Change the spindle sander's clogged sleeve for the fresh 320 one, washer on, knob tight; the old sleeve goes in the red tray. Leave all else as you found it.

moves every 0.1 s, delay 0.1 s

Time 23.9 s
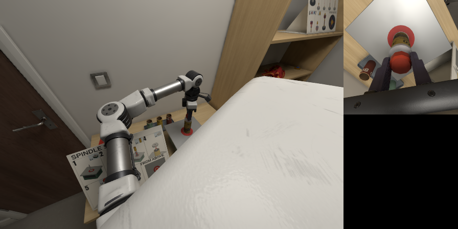C542 R525616376500600501510501401034e452569323

R499500500499442499500
R500500499499441500500
R500500499499441499500
R500500499499441499500e499497499
R500500499499442499500
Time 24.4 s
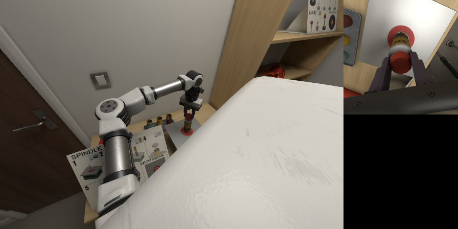C542 R525616376499600501590501456034e452565323

R500500499499442499500
R500500499499442499500
R500500499499441499500
R500500499499441499500
R500500499500442499500
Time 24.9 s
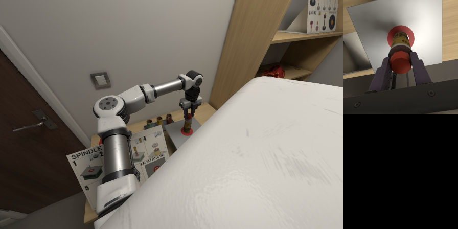C542 R525616376499600500585501552034e452562322

R500500499500442499500e499494498
R501500499500442499500
R501500499500441499500
R501500499500453499500
R501500500500475500500
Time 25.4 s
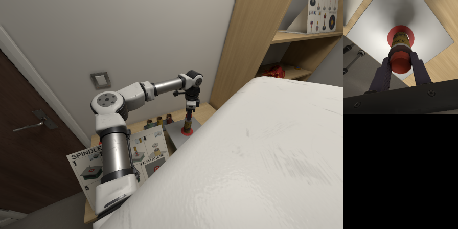C542 R525616376499600500501500600034e453557321

hold
hold
R500500500500500499511
hold
hold
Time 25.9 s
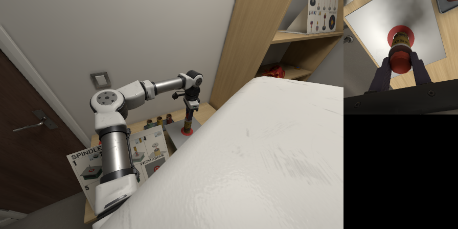C542 R525616376500600500479500598034e453556321

hold
hold
hold
R500500500500504500500
R500500500500523500500
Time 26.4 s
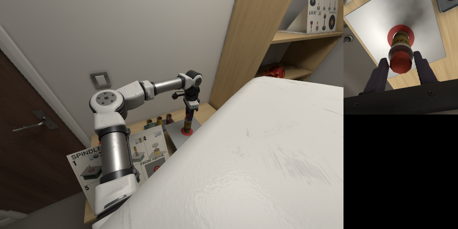C542 R525616376500600500479500598045e453556321

R500500500500543500500
R500500500500555500500
R500500500501558500500
R500500500501559500500
R500501500501559500500
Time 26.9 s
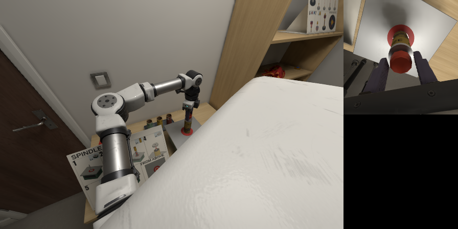C542 R525616375500600500555500584045e453559322

R500500500500558500500
R500500500500558500500
R500500500500558500500
R500500500501559500500e499511502
R500500500501559500500
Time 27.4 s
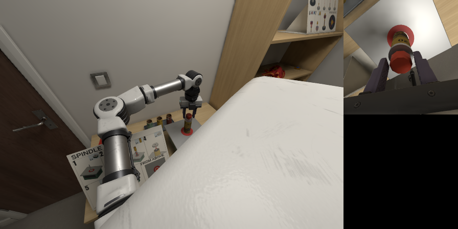C542 R525616375500600500600500498045e452563322

R500500500500558500500
R500500500500558500500
R500500500500558500500
R500500500500558500500
R500500500500558500500
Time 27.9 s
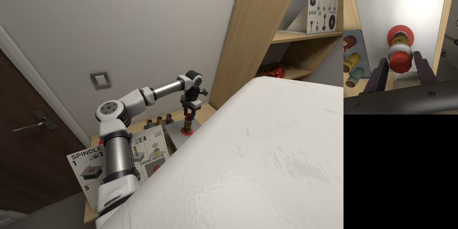C542 R525616375500600500552500414045e452567323

R500500500500559500500
R500500500500559500500
R500500500500558500500
R500500500500558500500
R500500500500558500500
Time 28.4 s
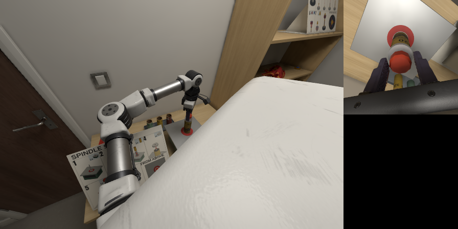C542 R525616375500600500455500411045e452569324

R500500500500559499500
R500500500500559499500
R500500500501558500500
R500500500501558500500e501505501
R500500500500558500500
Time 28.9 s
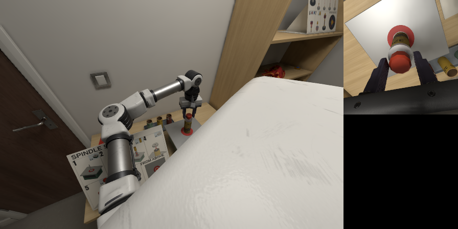C542 R525616375500600500400500490045e452571324

R500500500500559500500
R500500500501555500500
R500500500501536500500
R500500500500515500500
hold
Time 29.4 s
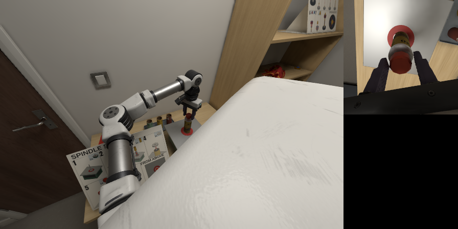C542 R525616375500600500425500566045e452573324

R501500500500500500460
R500500500500499500460
R500500500500500500460
R500500500500500500461
hold
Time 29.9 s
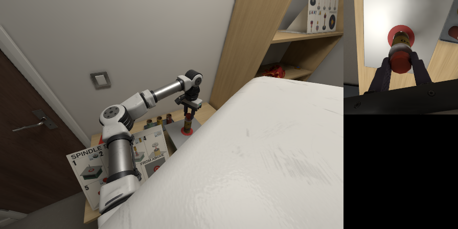C542 R525616375500600500426500567034e452573324

hold
R500500500500496500500
R500500500500477500500
R500500500500457500500
R500500500500445500500e501500501
R500500500499442500500
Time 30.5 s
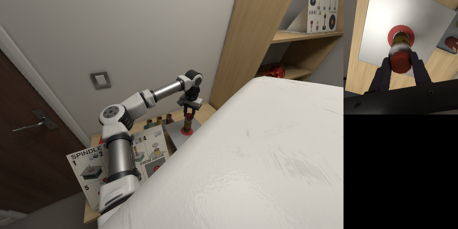C542 R525616375500600500410500543034e452572324

R500500500499441500500
R500500500499441500500
R500500500499442500500
R500500500499442500500
R500500500499441500500
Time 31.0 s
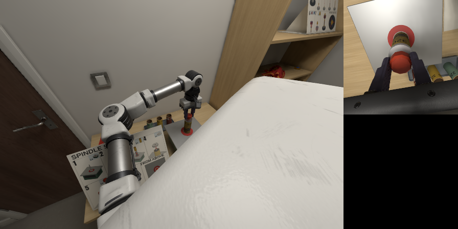C542 R525616375500600501415500447034e452571324

R499500500499441500500
R499500500499442499500e500499500
R499500500499442499500
R500500500499441499500
R500500500499441500500
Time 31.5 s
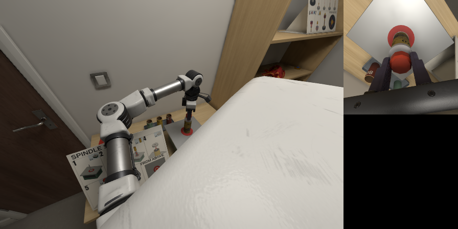C542 R525616376500600501500501400034e452569323

R500500500499441499500
R499500499499442499500
R499500499499442499500
R500500499499442499500e499497499
R500500499499441499500
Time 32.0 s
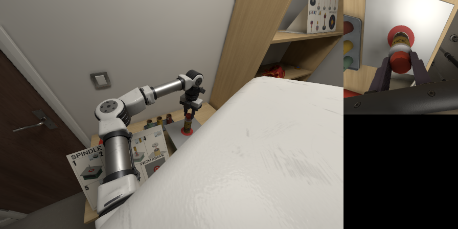C542 R525616376500600501585501447034e452565323

R500500499499441499500
R500500499499441499500
R500500499499442499500
R500500499499442499500
R500500499500442499500e500495499
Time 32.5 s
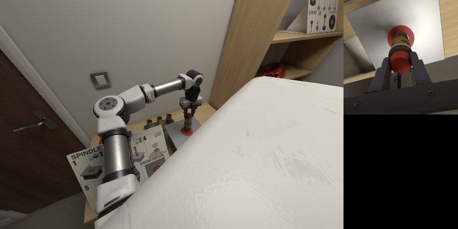C542 R525616376499600500590501544034e452562322

R500500499500441499500
R500501499500441499500
R500501499500442499500
R501501499500446499500
R501501500500464499500
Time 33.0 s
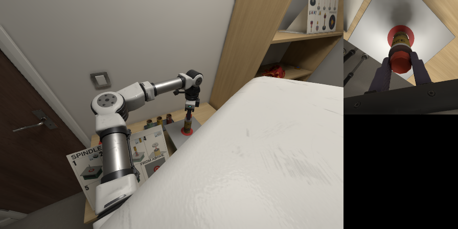C542 R525616376499600500511500599034e453558321

hold
R500501500500497500500
hold
hold
R500501500500500499511
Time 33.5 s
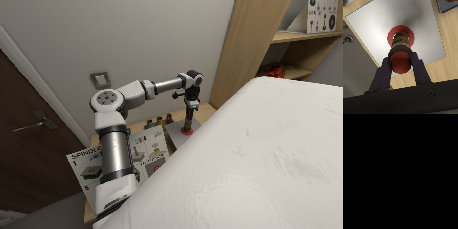C542 R525615376499600500479500598034e453556321

hold
hold
R501501500500501500500
R500500500
hold
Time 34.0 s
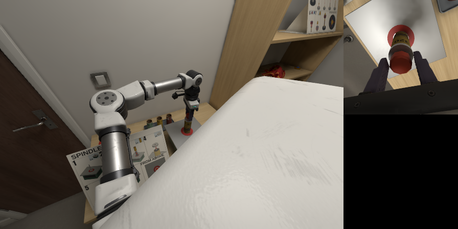C542 R525616375500600500479500598045e453556321

R500499500500512500500
R500500500500533500500
R500500500500550500500
R500500500500557500500
R500500500501559500500
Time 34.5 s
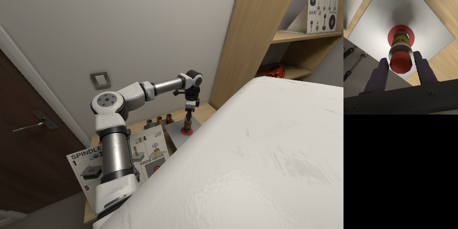C542 R525616375500600500527500596045e453558321

R500500500501559499500
R500500500500558499500
R500500500500558500500
R500500500500558500500
R500500500501559500500e499511502
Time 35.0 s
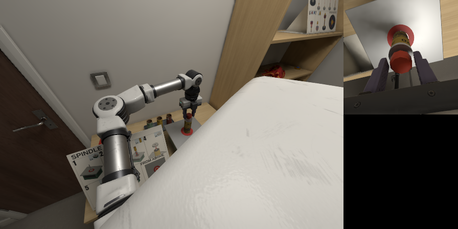C542 R525616375500600500596500528045e452562322

R500500500501559500500
R500501500500558500500
R500500500500558500500
R500500500500558500500
R500500500501559500500
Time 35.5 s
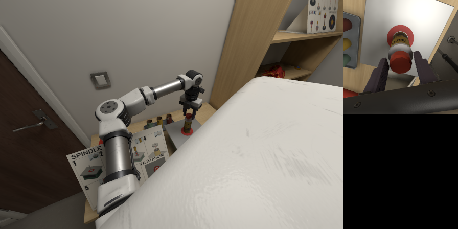C542 R525616375500600500575500434045e452566323

R500500500500558500500
R500500500500558500500
R500500500500558500500
R500500500500559500500
R500500500500559500500
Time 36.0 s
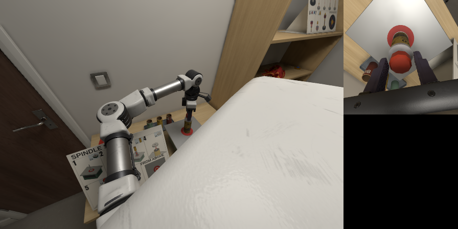C542 R525616375500600500484500401045e452569323

R500500500500558500500
R500500500500558500500
R500500500500558500500
R500500500500559499500
R500500500500559499500
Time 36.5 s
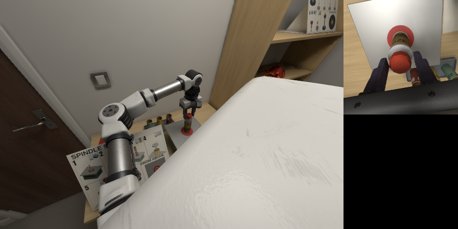C542 R525616375500600500408500461045e452571324

R500500500501558500500
R500500500501558500500e502506502
R500500500501558500500
R500500500500546500500
R500500500500525500500
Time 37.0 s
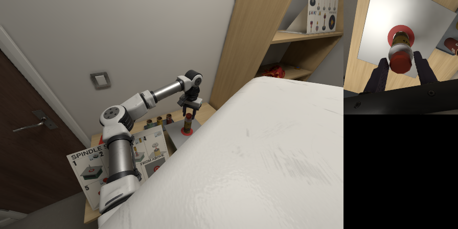C542 R525616375500600500418500557045e452573324

hold
hold
R500500500500500500460
R500500500500500500460
R500500500500500500460
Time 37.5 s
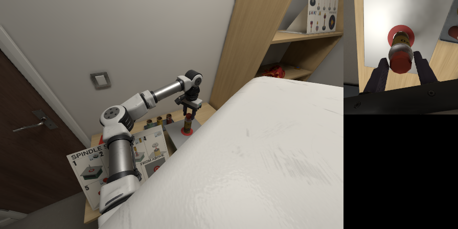C542 R525616375500600500426500567042e452574324

R500500500500500500465
hold
hold
R500500500500488500500
R500499500500466500500
R500499500500449501500
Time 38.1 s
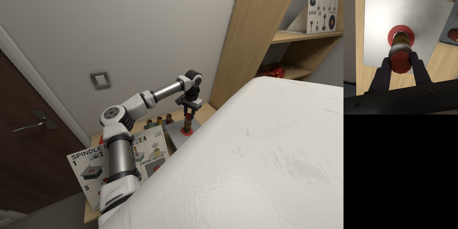C542 R525616375500600500419500559034e452573324

R500498500500442500500
R500498500499442500500
R500497500499442500500e501497500
R500497500499442500500
R500497500499441500500
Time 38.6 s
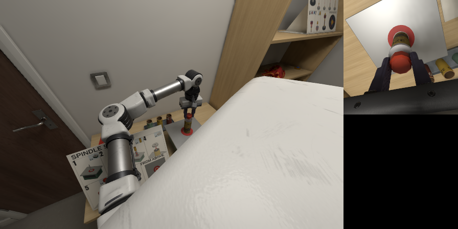C542 R525615375500600500406500465034e452571324

R500497500499441500500
R499497500499441500500
R499497500499442500500e499497499
R499497500499442500500
R499497500499441500500
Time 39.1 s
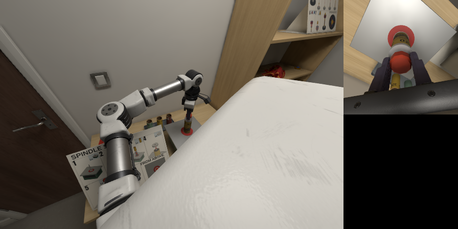C542 R525616375500600501480501402034e452569323

R499497500499441500500
R499497500499441500500
R499497499499442499500
R499497499499442499500
R500497499499442499500e500496499
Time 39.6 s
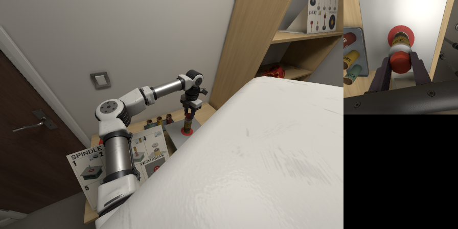C542 R525616375500600501572501431034e452566323

R500497499499441499500
R500497499499441499500
R500497499499441499500
R500497499499442499500
R500497499499442499500
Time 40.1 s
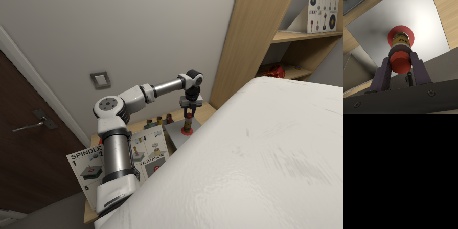C542 R525615376499600501597501525034e452563322

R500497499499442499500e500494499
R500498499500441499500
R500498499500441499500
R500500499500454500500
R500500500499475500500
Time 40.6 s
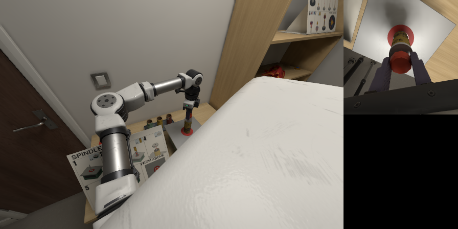C542 R525615376500600500531500595034e452559322

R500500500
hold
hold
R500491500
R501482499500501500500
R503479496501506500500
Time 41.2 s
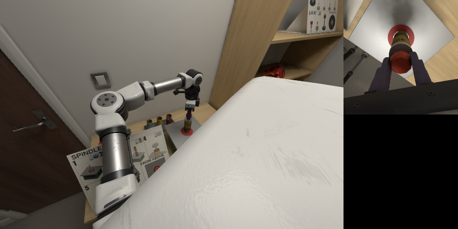C542 R525614375500600500519500598034e453558321

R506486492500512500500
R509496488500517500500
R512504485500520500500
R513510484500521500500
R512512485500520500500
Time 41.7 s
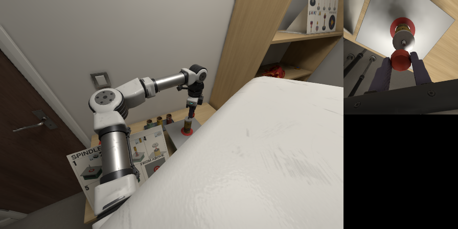C542 R528609371500600500540500592034e453555321

R511515487500520500500
R510517488500520500500
R509518490500520499500
R508519491500520499500
R506520492500520500500
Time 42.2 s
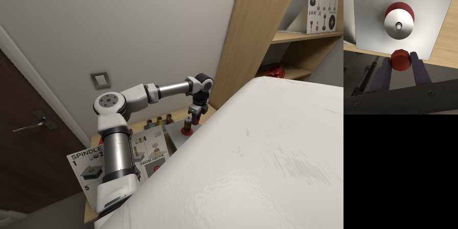C542 R534616365500600500569500572034e454560322

R506521492500520500500e501516504
R505522494500520500500
R504522495500520500500
R503522496500520500500
R503522496500520500500
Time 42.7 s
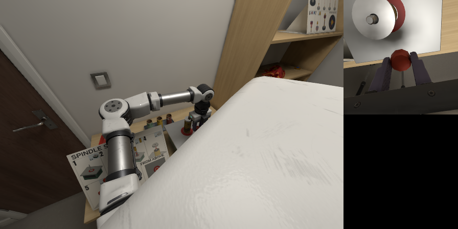C542 R537627361500600500590500544034e454567324

R502522497501520500500
R501521498501519499500
R500519499500515499500
R500515500500511500500
R501508501500506500500
